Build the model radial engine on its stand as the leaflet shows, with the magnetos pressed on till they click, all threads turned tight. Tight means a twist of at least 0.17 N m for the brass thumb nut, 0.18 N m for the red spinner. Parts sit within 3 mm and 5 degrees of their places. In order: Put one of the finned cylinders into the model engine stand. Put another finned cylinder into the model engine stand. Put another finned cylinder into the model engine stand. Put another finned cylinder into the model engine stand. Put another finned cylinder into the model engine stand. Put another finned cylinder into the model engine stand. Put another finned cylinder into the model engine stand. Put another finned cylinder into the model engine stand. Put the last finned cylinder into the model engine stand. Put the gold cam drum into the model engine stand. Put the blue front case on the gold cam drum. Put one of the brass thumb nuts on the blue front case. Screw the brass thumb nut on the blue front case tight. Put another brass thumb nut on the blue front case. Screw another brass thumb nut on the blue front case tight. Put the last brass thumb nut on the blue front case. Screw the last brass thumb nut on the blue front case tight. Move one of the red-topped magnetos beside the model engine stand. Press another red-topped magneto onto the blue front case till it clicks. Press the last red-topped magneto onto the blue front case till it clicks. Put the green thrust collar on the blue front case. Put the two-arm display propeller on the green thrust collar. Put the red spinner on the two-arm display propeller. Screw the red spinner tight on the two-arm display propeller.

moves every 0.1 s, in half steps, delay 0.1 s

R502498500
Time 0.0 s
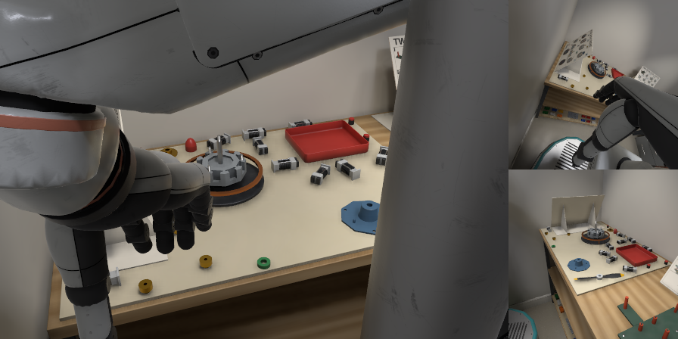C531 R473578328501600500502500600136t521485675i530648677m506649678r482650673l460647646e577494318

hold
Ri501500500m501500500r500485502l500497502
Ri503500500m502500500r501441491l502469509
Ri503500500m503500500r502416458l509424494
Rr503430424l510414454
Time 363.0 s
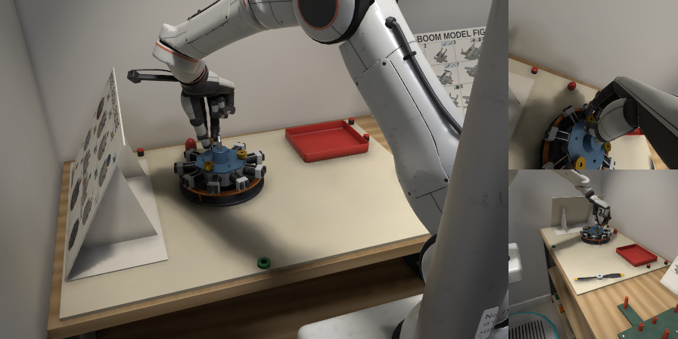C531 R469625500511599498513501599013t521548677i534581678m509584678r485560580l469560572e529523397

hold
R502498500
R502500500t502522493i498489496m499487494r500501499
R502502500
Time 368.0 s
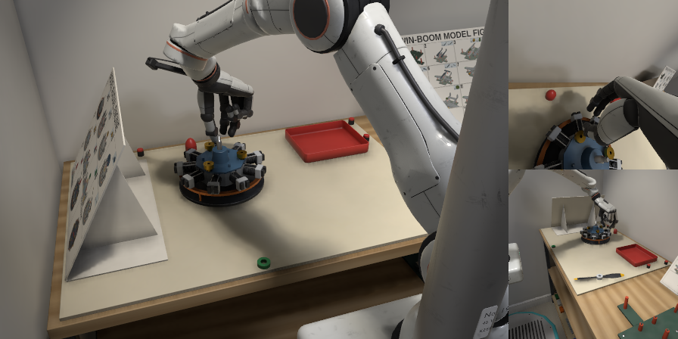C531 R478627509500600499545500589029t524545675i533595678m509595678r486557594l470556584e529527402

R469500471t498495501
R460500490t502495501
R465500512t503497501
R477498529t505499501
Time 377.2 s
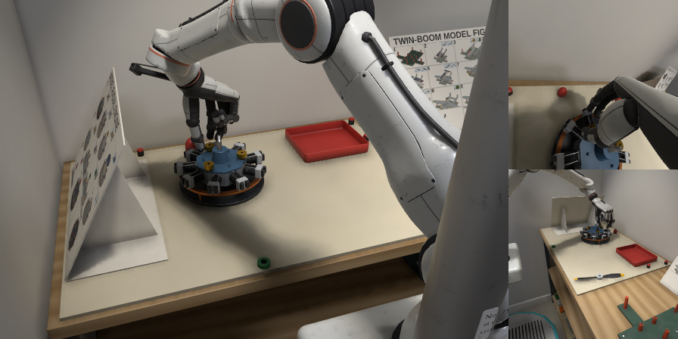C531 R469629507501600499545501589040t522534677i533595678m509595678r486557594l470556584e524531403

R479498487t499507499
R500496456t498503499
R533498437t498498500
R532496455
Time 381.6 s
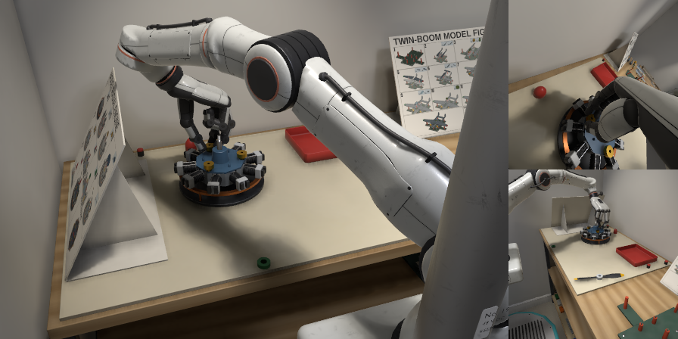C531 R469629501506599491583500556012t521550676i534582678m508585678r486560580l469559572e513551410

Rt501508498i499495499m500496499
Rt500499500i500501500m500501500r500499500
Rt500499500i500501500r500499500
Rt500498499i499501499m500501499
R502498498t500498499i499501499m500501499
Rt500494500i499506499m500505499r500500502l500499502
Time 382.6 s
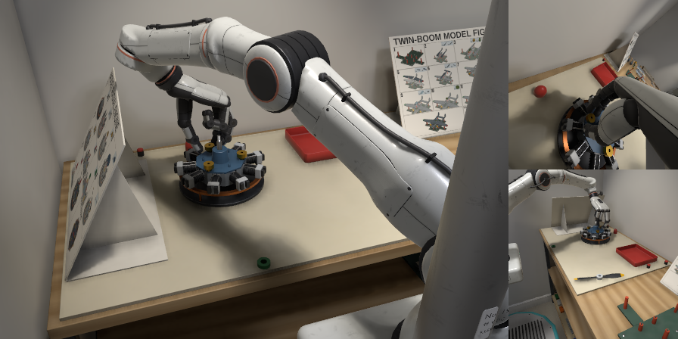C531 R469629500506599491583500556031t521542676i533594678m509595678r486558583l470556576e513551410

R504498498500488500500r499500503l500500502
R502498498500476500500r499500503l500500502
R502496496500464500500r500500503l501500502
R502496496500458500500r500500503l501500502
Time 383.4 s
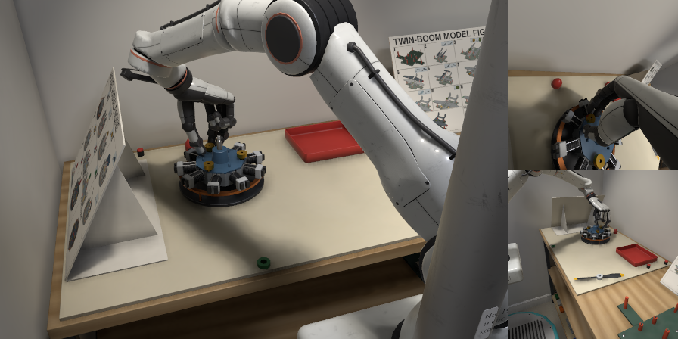C531 R469629500510599494551501586031t521541676i533593678m509593678r486557593l469556583e521534403

R504498498500462502500
R504496498500468500500
R504496498502474500500
R502496498502480502500
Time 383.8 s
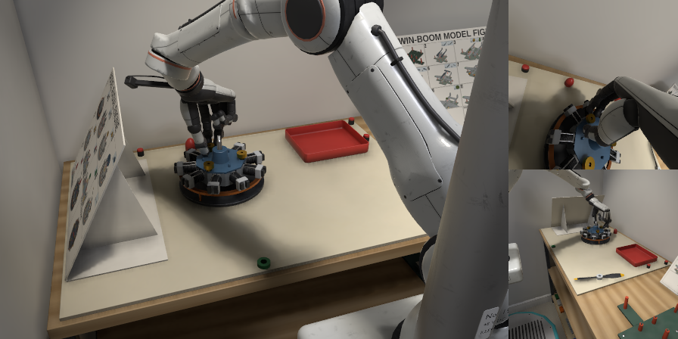C531 R470629500511599496523501597031t521541676i533593678m509593678r486557593l470555584e526527399

R502498498500490502500
hold
hold
hold
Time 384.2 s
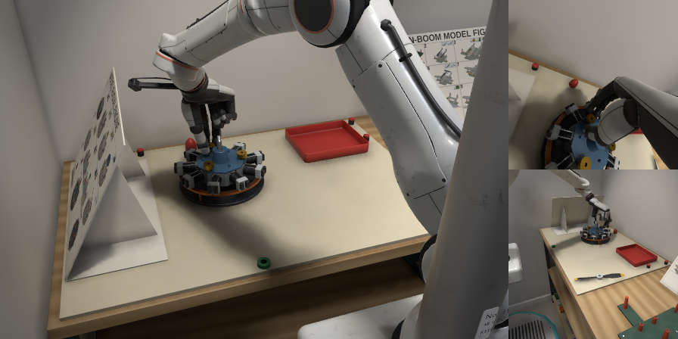C531 R470629500511599498514501599031t521541676i533593678m509593678r486557593l470555584e528524398

Rt500504500i500496500m500496500
hold
Rt500504500i500495500m500496500
Rt500504500i500495500m500495500
Rt500504500i500495500
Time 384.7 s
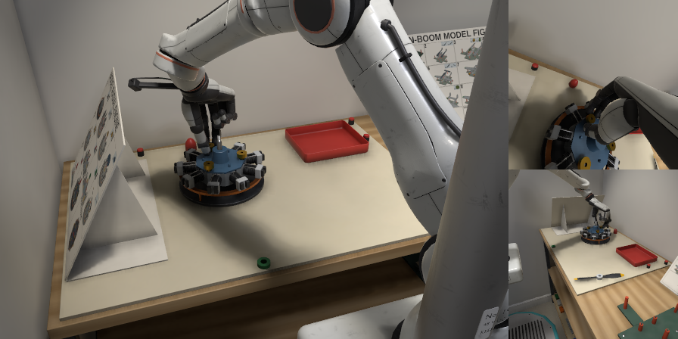C531 R470629500511599498514501599022t521545676i533588678m509589678r486557593l470555584e528524398

Rt500504500i500495500m501500500
Rt500504500i500495500m500501500
Rt500505499i500497499m500496499
Rt501516495i498492497m499489496r500500496l500501497
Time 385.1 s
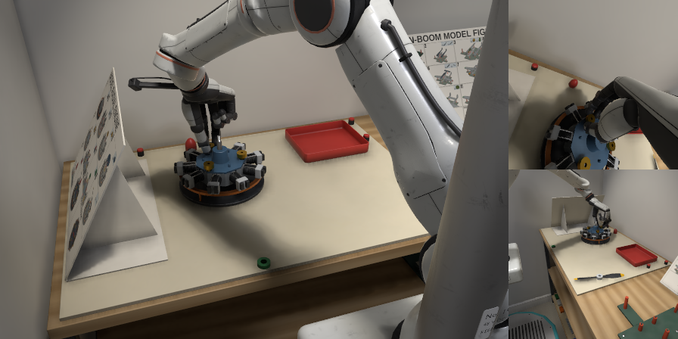C531 R470629500511599498514501599017t521548677i534584679m509588678r486557593l470555584e528524398

Rt502522492i498489496m499487495l501501496
R502498498500512500500r500500496
R502496500500534500500t502522492i498488496m500487495r500500496l501501496
R502496500500550500500t502522492i497487496r500500496
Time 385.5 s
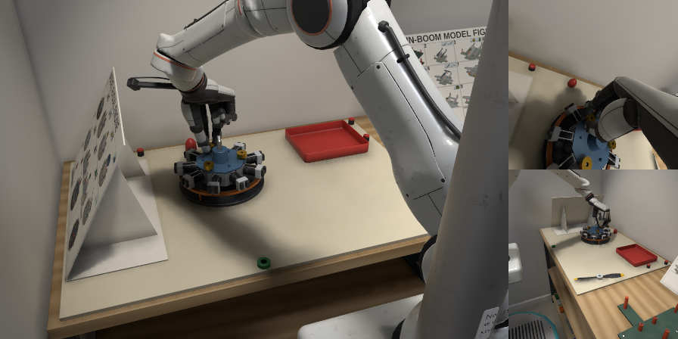C531 R470629500511599497521501598013t522550676i534583678m508585678r486557589l470556580e528525398

R502498500500554500500t503526491i497486495m500485494r500501496l501501497
R502498500500554500500t503529489i497484494m499484493r500501496l500501497
R502498500500556500500t504531488m499483493r500501496l500501497
R502496500498554500500r500501496l500501497
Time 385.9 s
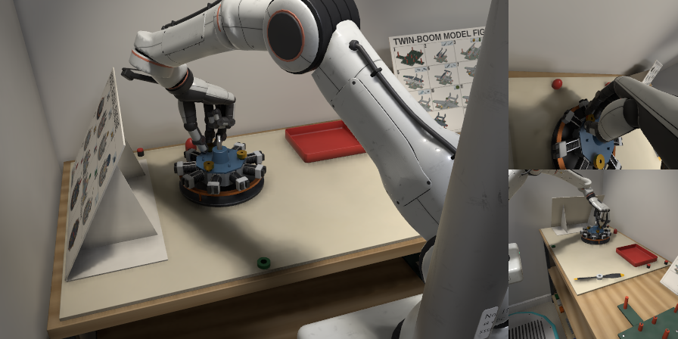C531 R469629500508599494559500581012t521550676i534582678m509585678r486558584l470558576e520534403

R502496500498554498500l500501497
R502498500498542498500r499502498
R502498498498520500500
hold
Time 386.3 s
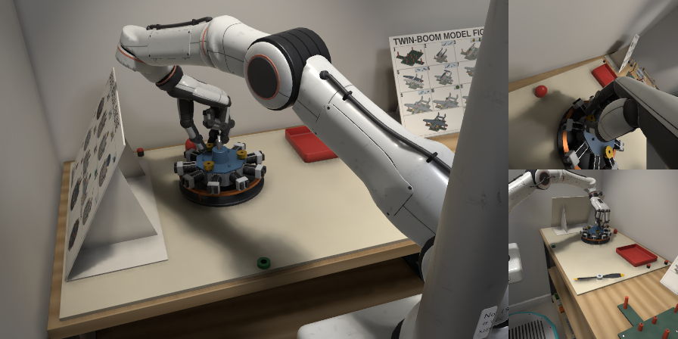C531 R469629501506599491583500556012t522551676i535582678m509585678r486559581l469559573e513550410

Ri496484494r500502499
R502498498500500500500
hold
hold
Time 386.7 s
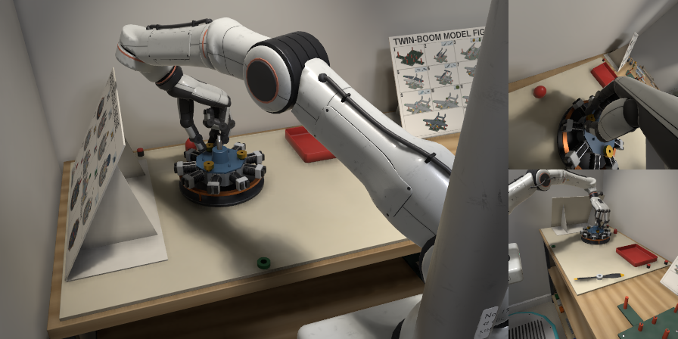C531 R469629501506599491583500556012t522551676i534583678m509585678r486561580l469559572e513552411

Rt502516495i498492497m500492496
Rt500499500i500499500m500499500
Ri500501500m500501500
Rt500499500i500501500m500501500
Rt500499500i500502500m500502500
Rt500498500i500502500m500502500
Rt500492500i500508499m500507499r500497504l500500503
Ri499509499m500507499r500498504l500498504
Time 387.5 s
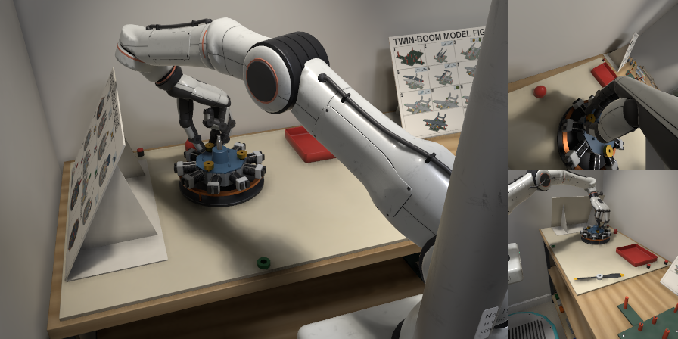C531 R469629501506599491583500556018t522548676i535586678m509588679r486561580l469559572e513552411

Ri499506499m500505499r500497509l501497508
Ri499501500m501500500r500499506l501498507
R502496498500492500500m500498500
R502496498500482500500r500500503l500500502
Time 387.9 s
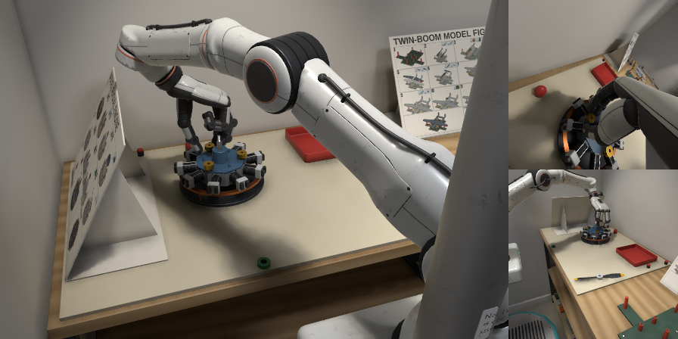C531 R469629501506599491583500556032t522541676i534594677m509594678r486558588l469556580e513552411

R502496498500470500500r500500503l500500502
R502498496500462502500r500500503l501500502
R502496496502454502500r500500503l501500502
R504494496502452502500r500499502
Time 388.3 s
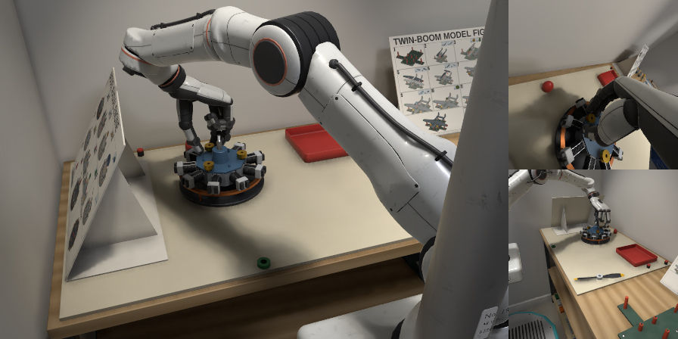C531 R469630500508599491569501572031t522540676i534593678m509593678r486558592l469556583e516542407

R502496496502452502500l500499501
R502496498502454502500
R502496498502458500500
R504496498502464500500
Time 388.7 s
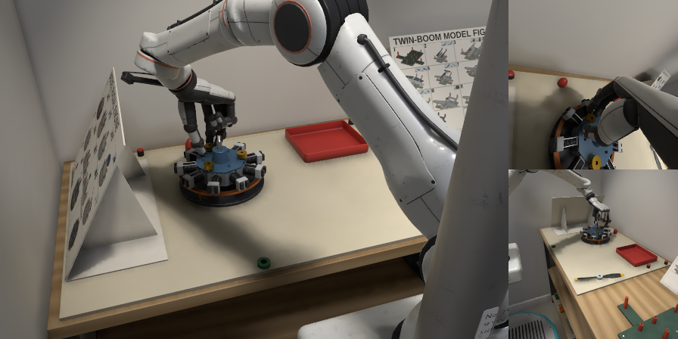C531 R469629500510599495539501592031t522540676i534593678m509593678r486557594l469555585e523530401

R504496498500472502500
R504496498500478502500
R502496498500484502500
R502498498
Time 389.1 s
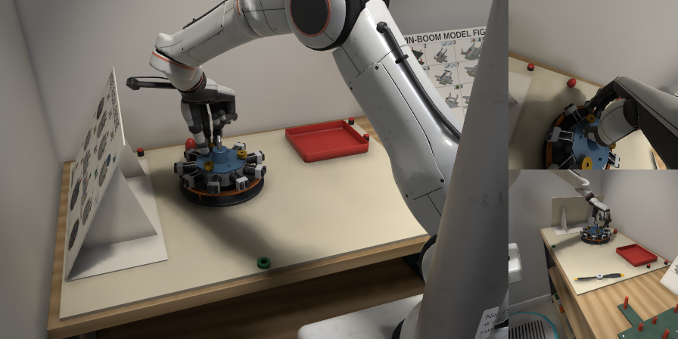C531 R470629500511599497517501599031t522540676i534593678m509593678r486557594l469555585e528525398

hold
hold
hold
Rt500504500i500497500m500496500
hold
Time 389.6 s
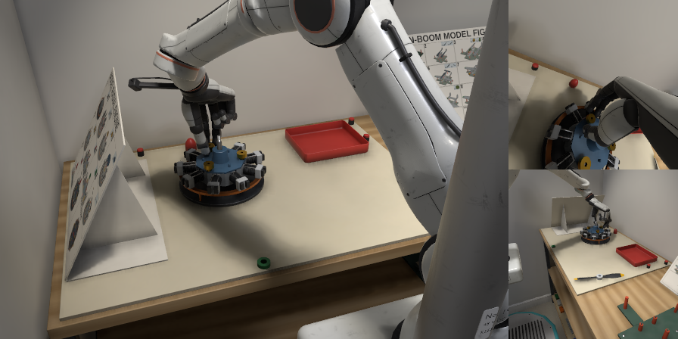C531 R470629500511599497514501599031t522540676i534593678m509593678r486557594l469555585e528524398

Rt500504500i500497500m500496500
Rt500504500i500497500m500496500
Ri500497500m500495500
Rt500503500i500497500m500501500
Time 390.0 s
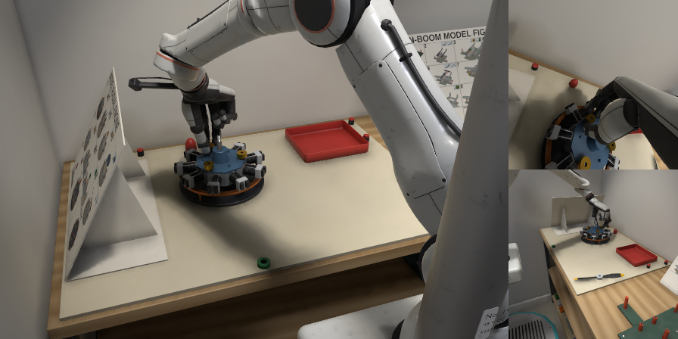C531 R470629500511599497514501599022t522545676i534589678m509588678r486557594l469555585e528524398

Rt499503500i500497500
R502498498t499504500i500497500
Ri500496500
Rt501504499i499499500m500497499
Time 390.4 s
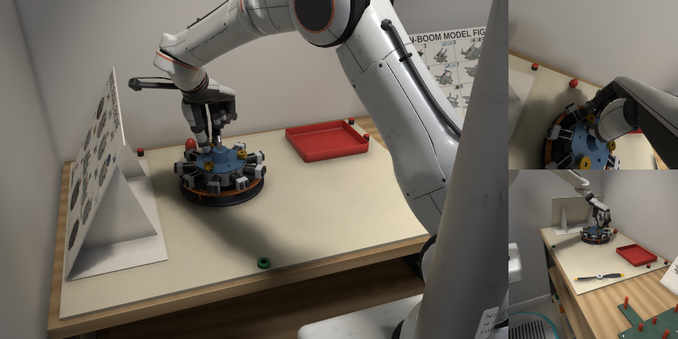C531 R470629500511599497514501599017t521549677i534585678m509589678r486557594l469555585e528524398

Rt502515495i499494498m500492497r500501496l501501497
Rt503525491i498489496m500487495r500500496l501501496
R502498500500512500500t503527489i498487495m499487494r500500496
R502496500500534500500t502521492i498490496m499490496r500500496l501501496
R502496502500550500500t502522492i498489496m500489496r500500496
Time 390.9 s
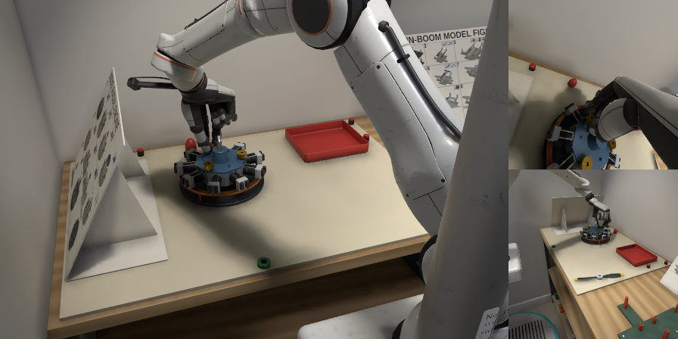C531 R470629500510599497521501598013t522551676i534584677m508587677r486557589l470556581e528525398

R502496502500554500500t503525491i498487496m500488496r500501496l501501497
R502496502500554498500t503529489i497486495m500487495r500501496l500501497
R502496502500554498500t504530488i497485495m499486494r499501496l500501497
R504496502500556500500i497486495r499501496l500501497
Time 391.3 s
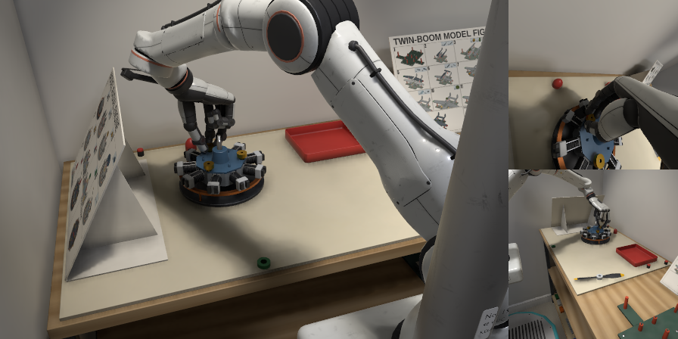C531 R469629500509599493558500581012t521551676i534584677m509586677r486558584l470558576e520535403

R504496502500556500500r499501497l500501497
R504496500500542500500
R504496498498518500500r500502498l500501498
hold
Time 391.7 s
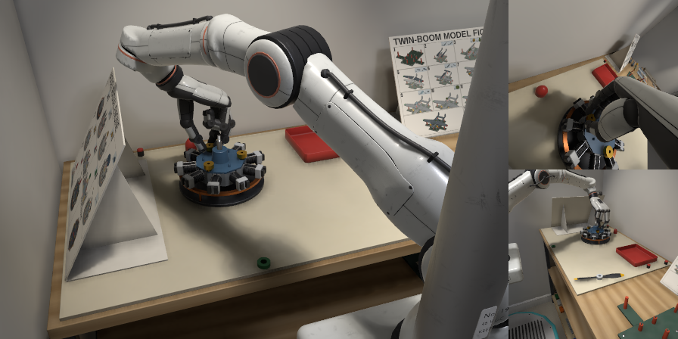C531 R469629501506599491582500557012t521551676i534584677m508586677r486559581l469559573e514549410

Rt503527490i497487495m500488495
Rt504530488i497485495m500487494r499501499
R502496498500502500500t502516495i498493497m500493497r500501500
Rt500501500i501500500m499500500r500499500
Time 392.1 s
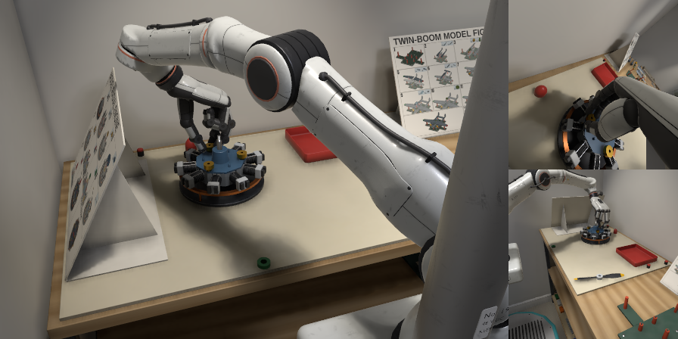C531 R469629501506599491583500556012t521551676i534584677m508586677r486560580l469560572e513551410

R504496498500500500500t500499500i500501500m500501500r500499500
Rt500499500i500501500m500501500
Rt500499500i499502500m500502500
R502498498t500498500i500503500m500502500
Rt500492500i500507500m500506500r500498503l501498505
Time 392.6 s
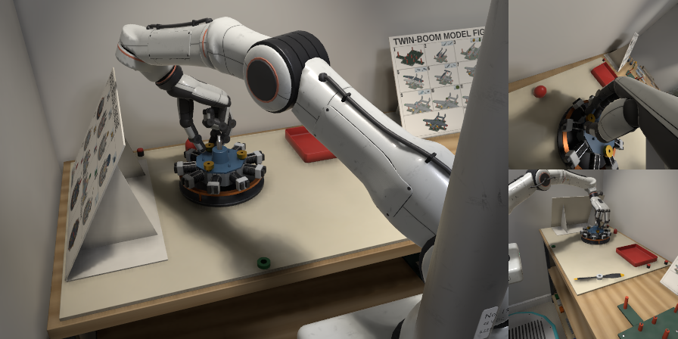C531 R469629501506599491583500556017t521549676i534586678m508588678r486560580l469560572e513551411

Rt500492500i500506500m501504500r500498509l500498504
Ri499504500m501502500r500499507l501497508
Rr500499504l500499505
R504498498500494500500r500500503l500501504
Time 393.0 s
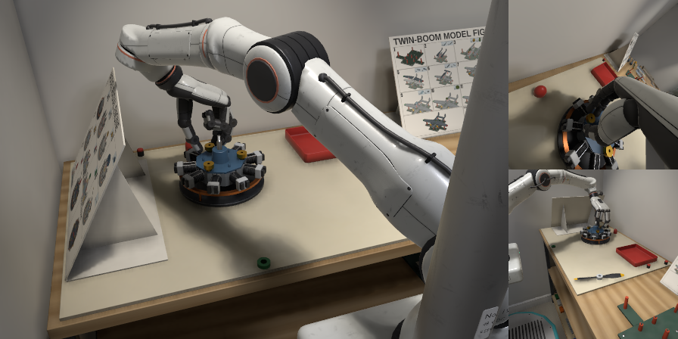C531 R469629501506599491583500556031t521541676i534593678m509593678r486557587l469557577e513552411

R504498498500482500500r500500503l501500502
R502496498500470500500r500500503l501500502
R500496496502460500500r500500503
R502496496502454502500r500500503l500499502
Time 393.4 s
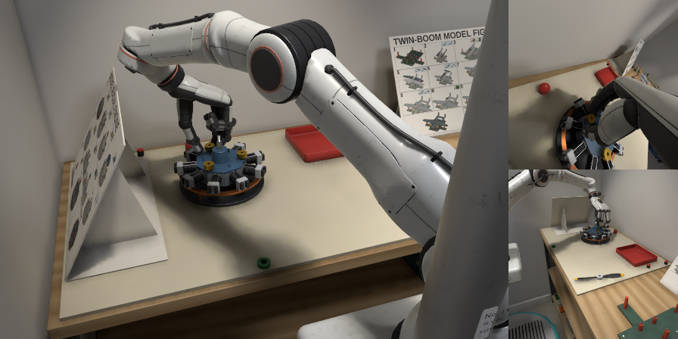C531 R469629501508599491575500566031t521540676i533593678m509593678r486557590l469557582e515546408

R502496496500452502500r500500503
R502496496500452502500
R502496496502454502500l501500501
R504496498502460502500l501500501
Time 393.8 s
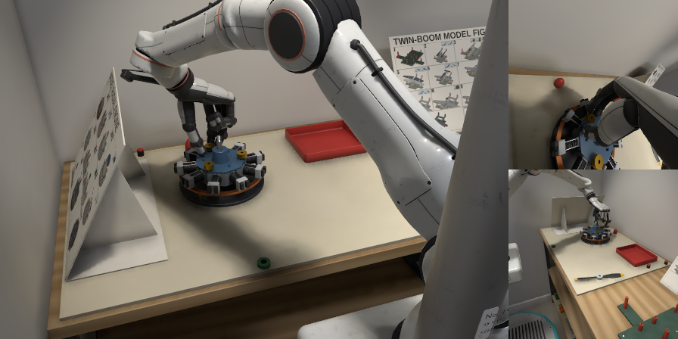C531 R469629500510599493547501588031t521540676i533593678m509593678r486557594l469556584e521533402

R504496498502466502500
R504496498502470502500
R502496498500476500500
R502496498500486500500
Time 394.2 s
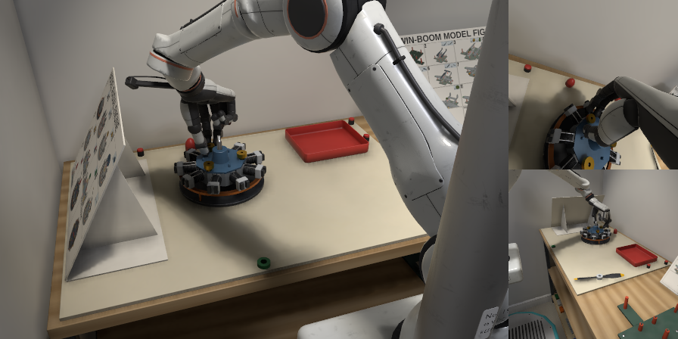C531 R470629500511599497520501598031t521540676i533593678m509593678r486557594l470556585e527526398

hold
hold
hold
Rt500502500i500499500m500498500
Rt500504500i500496500m500495500
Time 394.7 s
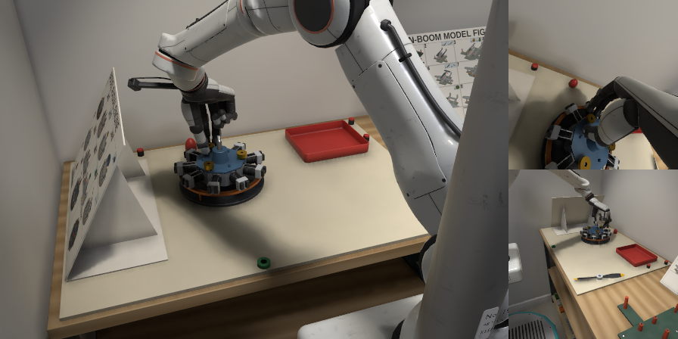C531 R470629500511599498514501599031t521540676i533593678m509593678r486557594l470556585e528524398

hold
Rt500504500i500496500m500495500
Rt500503500i500496500m499500500
Rt500503500i500496500m500501500
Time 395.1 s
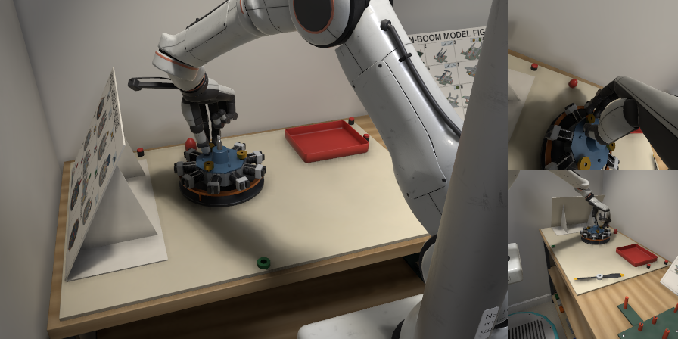C531 R470629500511599498514501599023t521544676i533589678m509588678r486557594l470556585e528524398

Rt500503500i500496500
Rt500503500i500496500
Rt500504500i500501500
Rt500499500i500499500m500499500
Rt501508497i499495498m500495498r500500498l500500498
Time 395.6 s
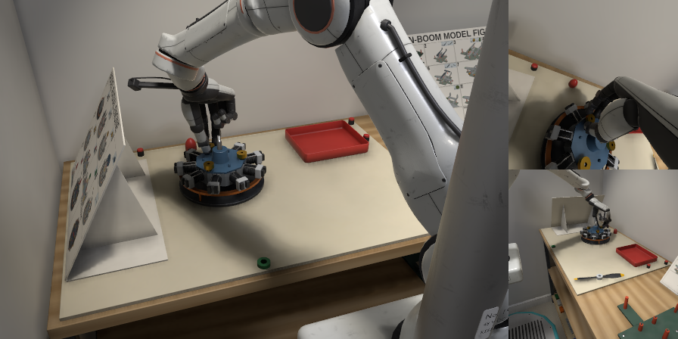C531 R470629500511599498514501599018t521549677i534586678m509589678r486557594l470556585e528524398

Rt501514495i499491497m500492497r500500496l501500496
R502498500500502500500t501515495r500500496
R502498500500522500500t501517494i498491497m499491496r500500496l501501496
R502498500500544502500t502521493i498490497m499490496r500500496l501501496
R502498500500554500500t503522493i498489497r500500496
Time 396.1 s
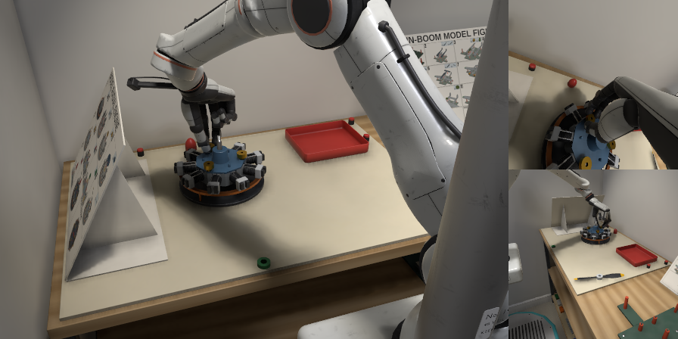C531 R470629500511599497521501598014t521550675i534584677m509587677r486557590l470556580e527526398

R504496500500554498500t504525491i498487496m500489495r500501496l500501497
R504498502500556500500t505528490i497486495m500487495r500501496l500501497
R504498502500554500500t505529488i496485494m499486494r499501496l500501497
R504498500498554498500r499501496l500501497
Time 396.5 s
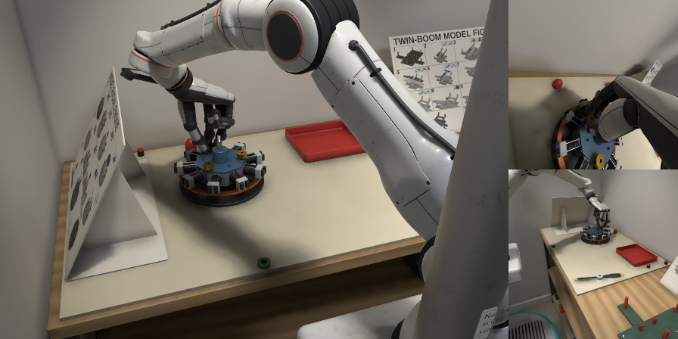C531 R469629500508599494559500581012t519551675i534582678m509587677r486557585l470558576e519536404

R504498500498550498500t507529489i497486495
R504498498498532500500
R506498496498512500500t509529489r500502498l500501499
hold
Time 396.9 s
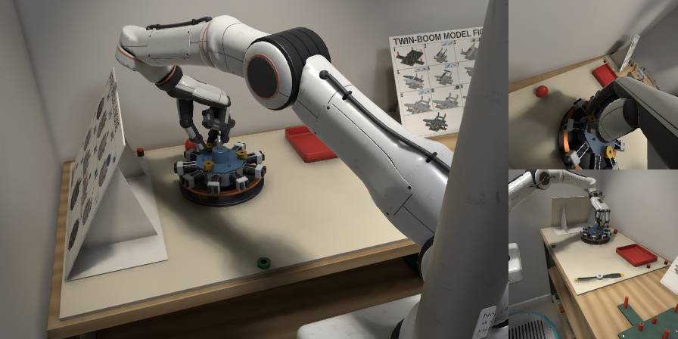C531 R469629501506599491582500557012t517551675i534582677m508587677r486558581l469559573e513551410

hold
Rt507522492i497490496m500490496r500501499
Rt502508498i499497499m500496499r499500500
Rt500499500i500501500m500501500r500499500
R504498496t500499500i500501500m500501500
Rt500499500i500502500m500502500
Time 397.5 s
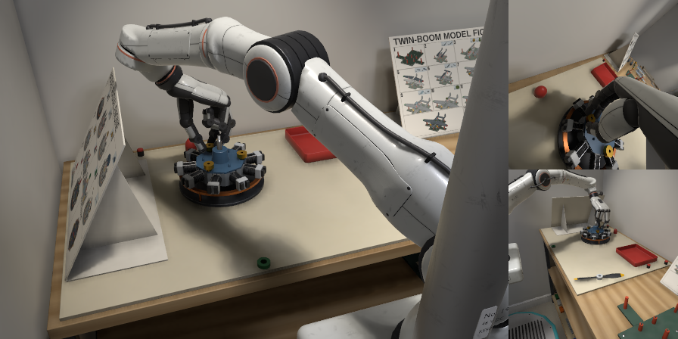C531 R469629501506599491583500556015t518549676i535583678m508588678r486559580l469560572e513551410

Rt500498500i500502500m500502500
Rt501493500i500507500m500506500r500500502l500499502
Rt502492500i499508500r500499506l501497504
Rt503494501i499508500m500503500r500499505l501497508
Ri499503500m500499500r500499509l500499505
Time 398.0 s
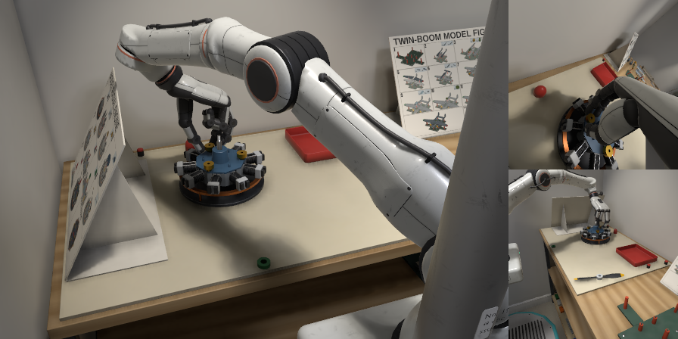C531 R469629500506599490583500556027t519543676i535590678m508594678r486558582l469558574e513551411

R502498498500498500500i499500500l500499503
R502498498500488500500r500500506l500500502
R502496498500474500500l501500502
R502496498502464502500r500500503l501500502
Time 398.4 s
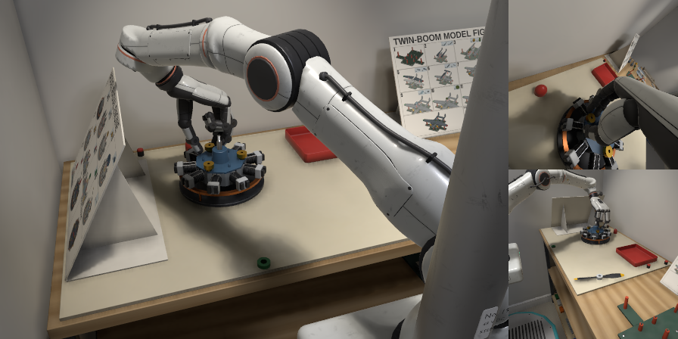C531 R469629500507599490581500559031t521540677i533593678m508593678r486557591l469556580e513550410

R502496496502458502500l501500502
R502496496500454500500l500500502
R502496496500450500500l500500502
R502496496502452502500l500499502
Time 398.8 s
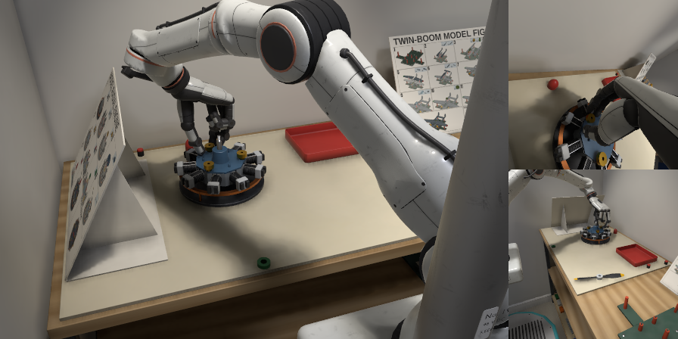C531 R469629500510599492559500581031t521541677i533593678m508593678r486557594l470556583e519537404

R504496496502454502500
R504496498502462502500
R504496498500468502500
R502496498500474502500
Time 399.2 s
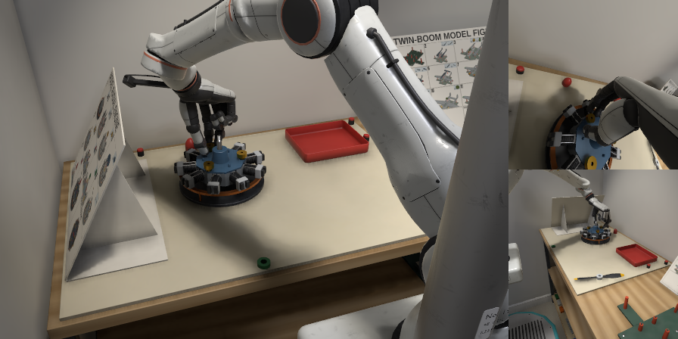C531 R470629500511599496529501596031t521541677i533593678m508593678r486557594l469555585e525528399

R502498498502480502500
hold
hold
R504496500500500500500
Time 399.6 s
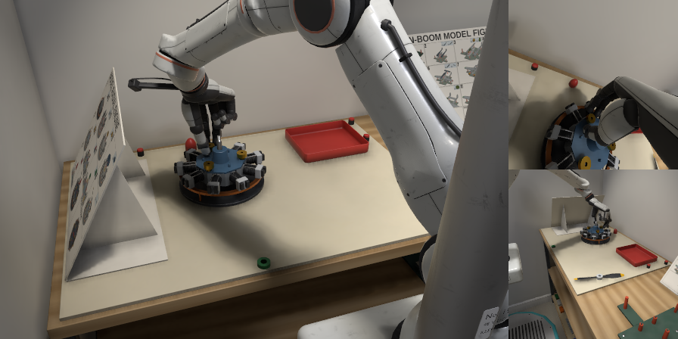C531 R470629500511599498514501599031t521541677i533593678m508593678r486557594l469555585e528524398

hold
hold
R502498498t501503500i500499500m501498500
Rt501505500i500496500m501496500
Rt500505500m500496500
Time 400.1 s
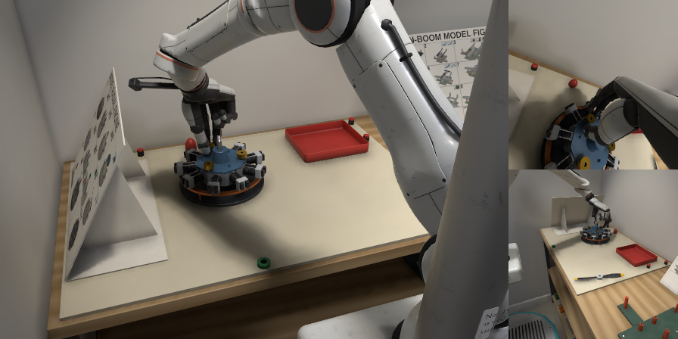C531 R470629500511599498514501599030t521541677i533593678m509592678r486557594l469555585e528524398

Rt500505500i500496500m500495500
Rt500505500i500496500m500495500
Rt500504500i500496500m500495500
Rt500500499i500496500m500501500
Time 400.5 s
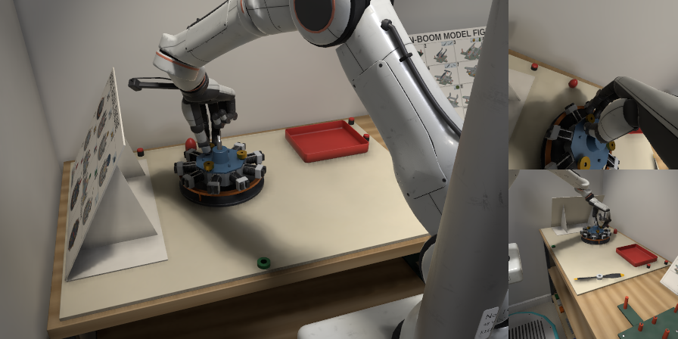C531 R470629500511599498514501599019t521547677i533588678m509587678r486557594l469555585e528524398

Rt500507498i500498499m500497498r500500499l501500499
Rt502519494i499493498m499491496r500500496l501501497
Rt502525492i498491496m499488495l501501496
R502498498500504500500i498490497r500500496l501501496
R502498500500524500500t503524491i498490496m500488495r500500496l501501496
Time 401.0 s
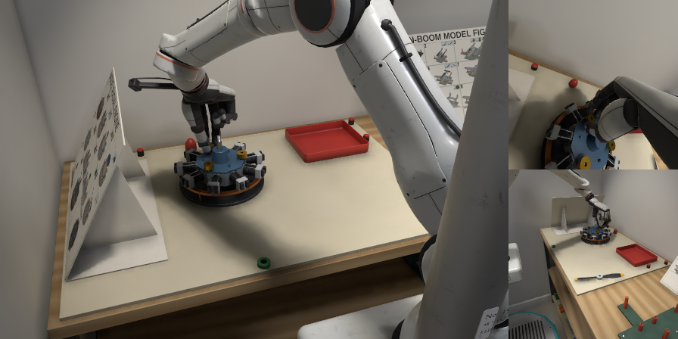C531 R470629500511599498514501599014t521550676i534586678m509586677r486557591l470556582e528524398

R502498502500544500500t504526490i498488496m499486494r500500496
R502498500500554500500t505530488i498487495m499484493r499500496l500501497
R504496500500554500500t507532488i498487496r499501496l500500497
R504496500500556500500m499483493r500501496l500501497
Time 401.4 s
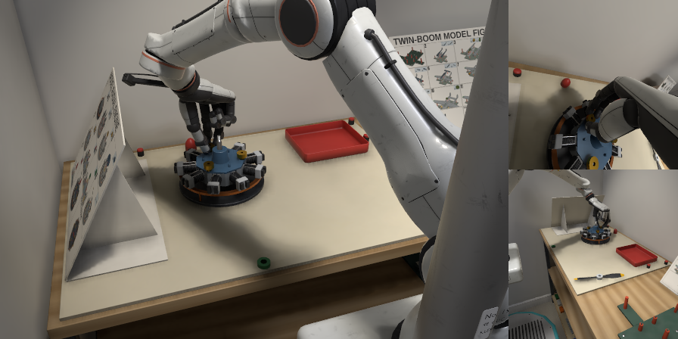C531 R469629500510599495540500592014t518550676i534584677m509586678r486557586l470557578e523530401

R504498500498554500500t509532488r500501496l500501497
R504498500498554498500
R504496500498552498500t511531488r499501497l500501498
R504498500498532500500
